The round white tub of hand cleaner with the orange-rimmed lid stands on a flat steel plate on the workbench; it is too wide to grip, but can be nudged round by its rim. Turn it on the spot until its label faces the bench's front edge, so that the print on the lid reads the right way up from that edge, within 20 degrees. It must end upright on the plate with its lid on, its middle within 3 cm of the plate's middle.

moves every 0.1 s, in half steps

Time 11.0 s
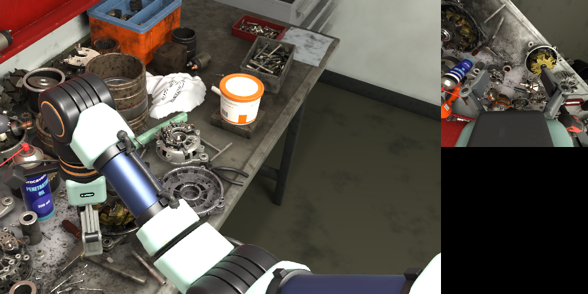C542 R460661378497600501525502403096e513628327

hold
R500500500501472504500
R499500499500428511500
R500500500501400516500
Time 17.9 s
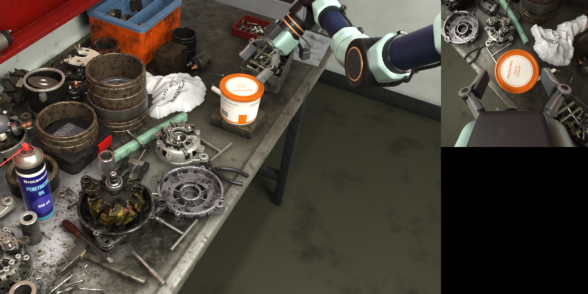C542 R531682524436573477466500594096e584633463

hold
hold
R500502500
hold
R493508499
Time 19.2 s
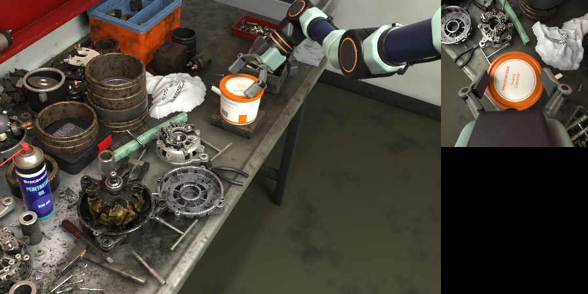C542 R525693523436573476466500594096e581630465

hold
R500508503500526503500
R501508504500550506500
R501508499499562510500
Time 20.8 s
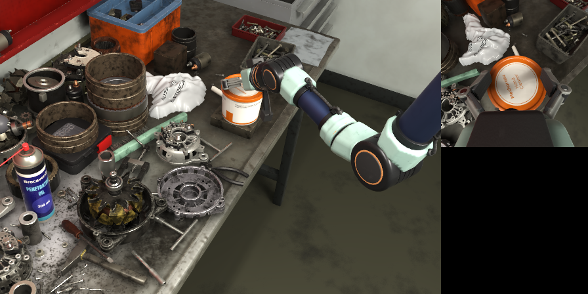C542 R526692526472561574593499536095e586657419

R507510496494564503500
R507510496493564501500
R506508497493566501500
R504508496492566503500
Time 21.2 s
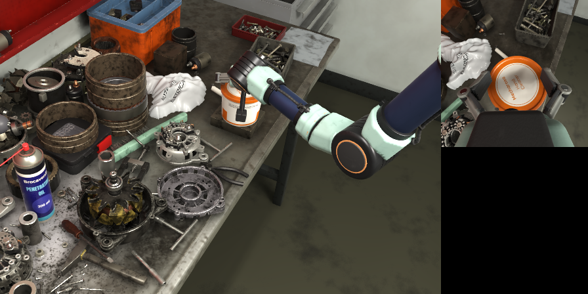C542 R527693526507564577600499492096e577654424

R507508496490564504500
R507508496490564504500
R506508494490564507500
R504508493489562508500
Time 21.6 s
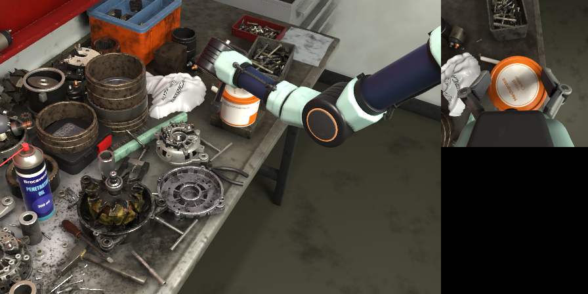C542 R528693526536569563587500450096e563645435

R506508494489558508500
R504508496493540507500
hold
hold
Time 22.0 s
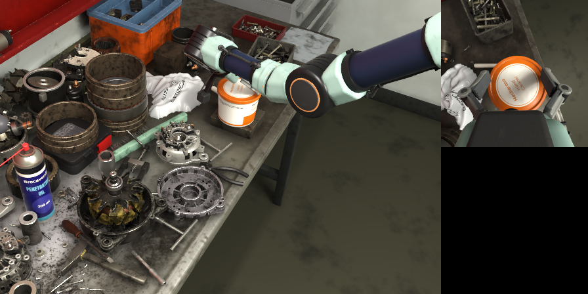C542 R528693526547573550574499432096e554636444

hold
R503508494500516503500
R503508494500528503500
R503508494500534503500
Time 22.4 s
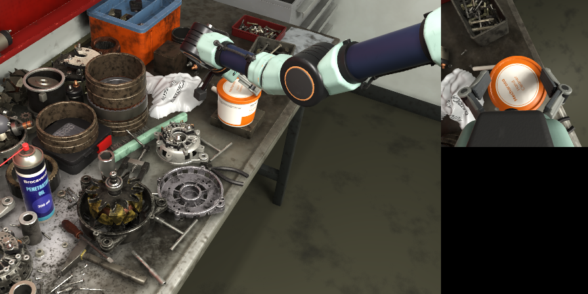C542 R528693526552573544565500424096e551632447

R504506496501534501500
R506506494501522501500
hold
hold
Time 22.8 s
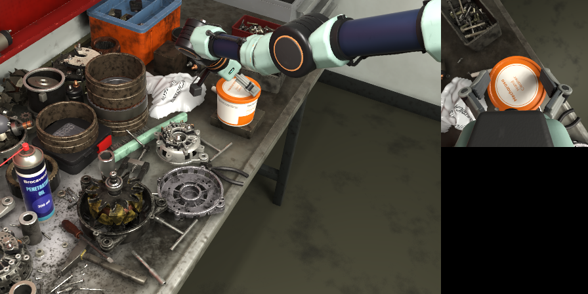C542 R529693525557573538556500417096e545621453

hold
R500480494
R500450489
R494424469500502500500
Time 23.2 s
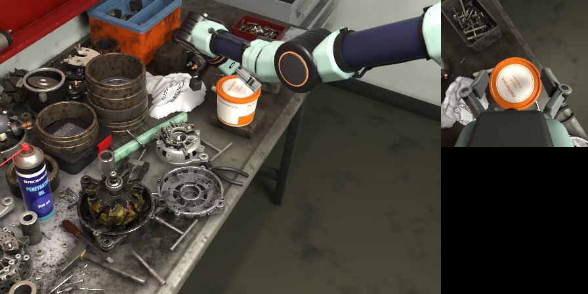C542 R528686524556573538556500417096e548626450

R489416446
R488436436
R493468459
hold
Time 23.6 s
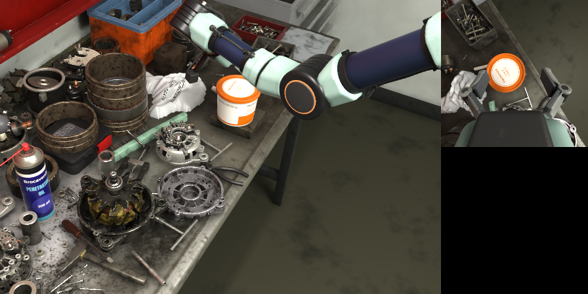C542 R526676514556573538555500417096e551635442

hold
hold
R500500500500500500500
hold
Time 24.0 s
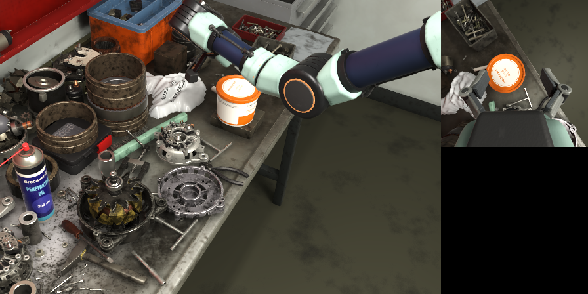C542 R526676514557573538555500417096e551634442

hold
hold
hold
hold
